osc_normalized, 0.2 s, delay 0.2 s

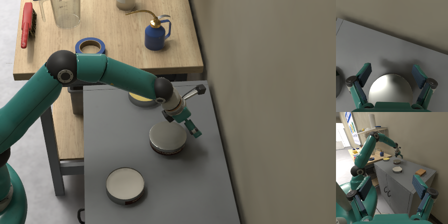R 381 -57 289, -12 99 -9, 99 12 -2, 96. L 396 713 61, 22 45 -86, 89 -46 -1, 96. Camera 961 -238 1349, -38 55 -75, 78 62 6

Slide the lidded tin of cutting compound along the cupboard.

[0.000, 0.000, 0.000, 0.000, 0.000, 0.000, -1.00, -0.021, -0.040, -0.110, 0.000, 0.000, 0.000, -1.00]
